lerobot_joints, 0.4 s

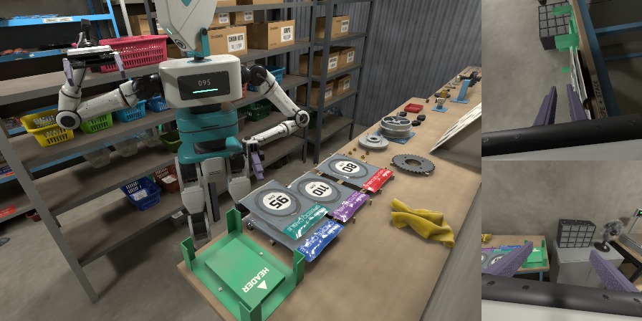R joints 16 74 65 141 -80 94 34, 336 -328 471, 93 22 -29, 23 -97 0, 128. L joints 8 45 -72 126 107 68 6, 428 132 80, 99 -12 1, 1 0 -100, 23. Torso joints 393. Base. Camera 1199 -107 610, -85 19 -50, 25 97 -7
{"right_j1.pos": 16.0, "right_j2.pos": 73.5, "right_j3.pos": 64.6, "right_j4.pos": 141.1, "right_j5.pos": -80.3, "right_j6.pos": 93.6, "right_j7.pos": 33.9, "right_grip.pos": 100, "left_j1.pos": 7.5, "left_j2.pos": 44.8, "left_j3.pos": -72.3, "left_j4.pos": 125.5, "left_j5.pos": 106.9, "left_j6.pos": 68.2, "left_j7.pos": 6.5, "left_grip.pos": 18, "t1.pos": 393.4, "forward.pos": 0.0, "left.pos": 0.0, "turn_left.pos": 0.0}

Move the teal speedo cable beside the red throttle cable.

{"right_j1.pos": 16.0, "right_j2.pos": 73.5, "right_j3.pos": 64.6, "right_j4.pos": 141.1, "right_j5.pos": -80.3, "right_j6.pos": 93.6, "right_j7.pos": 34.0, "right_grip.pos": 100, "left_j1.pos": 6.1, "left_j2.pos": 43.8, "left_j3.pos": -72.1, "left_j4.pos": 125.3, "left_j5.pos": 106.9, "left_j6.pos": 70.6, "left_j7.pos": 5.8, "left_grip.pos": 18, "t1.pos": 393.4, "forward.pos": 0.1, "left.pos": 0.0, "turn_left.pos": 0.0}
